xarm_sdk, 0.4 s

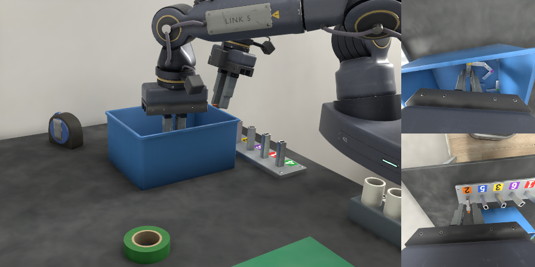R 435 -212 925, 26 5 -96, -15 99 1, 19. L 605 -59 896, 0 -2 -100, 100 -9 1, 9. Camera 884 676 1222, -39 -85 -35, -92 40 4
right.set_servo_cartesian([435.1, -212.3, 925.0, 179.7, 15.4, -171.3])
right.set_gripper_position(150)
left.set_servo_cartesian([605.2, -59.2, 895.6, 179.7, 1.0, 84.8])
left.set_gripper_position(70)

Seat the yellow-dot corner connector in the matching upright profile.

right.set_servo_cartesian([438.3, -208.3, 939.9, 178.8, 15.4, -171.5])
left.set_servo_cartesian([591.0, -59.6, 932.1, 182.0, 15.1, 90.0])
left.set_gripper_position(0)
